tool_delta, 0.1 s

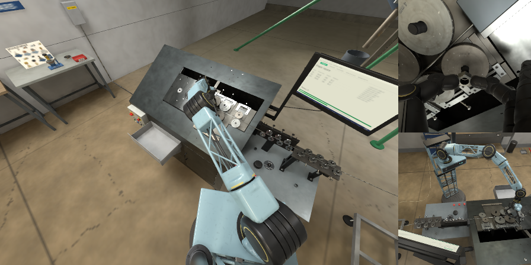R 144 794 990, 43 82 37, -17 -33 93, 18, tips 0 -21 157, 30 108 170, 0 20 161, -30 95 176. Base. Camera 1940, 0 80 61, 100 0 0

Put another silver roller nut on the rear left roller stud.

R500500499500500500535t500472519i500505496m500527517r500515492 B500500500
